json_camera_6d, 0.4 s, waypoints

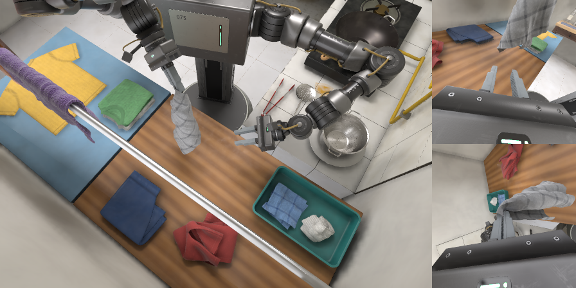R -104 -158 734, 44 83 34, -59 -2 81, 2. L 77 -22 896, -93 15 35, 0 -93 38, 30. Base. Camera 1751, -1 -38 -93
{"right": {"position": [-0.104, -0.158, 0.734], "rotation": [-0.681, 0.554, -0.480, -0.586, -0.019, 0.810], "gripper": 0.002}, "left": {"position": [0.077, -0.022, 0.896], "rotation": [-0.380, -0.349, -0.857, -0.005, -0.925, 0.379], "gripper": 0.030}, "base": [0.000, 0.000, 0.000]}

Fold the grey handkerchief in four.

{"right": {"position": [-0.104, -0.156, 0.733], "rotation": [-0.477, 0.531, -0.700, -0.792, 0.086, 0.605], "gripper": 0.000}, "left": {"position": [0.077, -0.022, 0.896], "rotation": [-0.380, -0.349, -0.857, -0.005, -0.925, 0.379], "gripper": 0.030}, "base": [0.000, 0.000, 0.000]}
